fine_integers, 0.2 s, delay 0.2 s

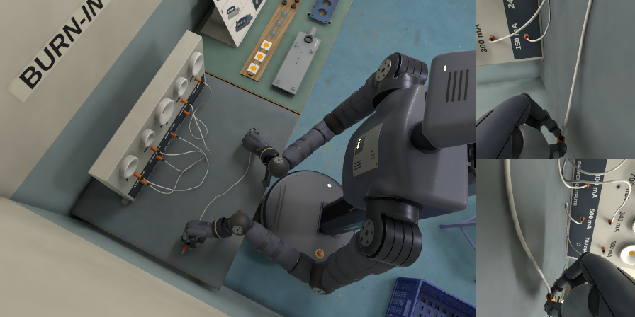R 419 -127 29, 0 -80 -60, 100 -3 4, 0, tips 14 37 125, 16 58 127, 7 45 63, -10 42 57, -22 42 51. L 550 338 35, 30 74 -60, -93 36 -2, 0, tips 14 -36 124, 16 -58 126, 6 -45 63, -10 -42 56, -22 -41 51. Base. Camera 429 367 1105, 2 -34 -94, -97 -24 6
41857,-12706,2912,16973,16206,-8128,0,1416,3654,12464,1562,5801,12656,679,4478,6290,-1031,4153,5668,-2184,4191,5099,54951,33771,3476,-13024,18881,6265,7,1423,-3648,12446,1625,-5775,12611,649,-4535,6288,-1042,-4229,5589,-2189,-4140,5127,0,0,0

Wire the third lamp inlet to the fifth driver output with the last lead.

45156,-16258,4782,14197,17667,-7551,0,1528,4324,12257,1756,4938,12360,679,4457,6598,-1031,4253,5768,-2167,4145,5228,56207,26982,7288,-10035,19933,6030,50,1611,-4373,12238,1708,-4956,12404,649,-4435,6488,-1025,-4315,5700,-2080,-4042,5250,6,0,0
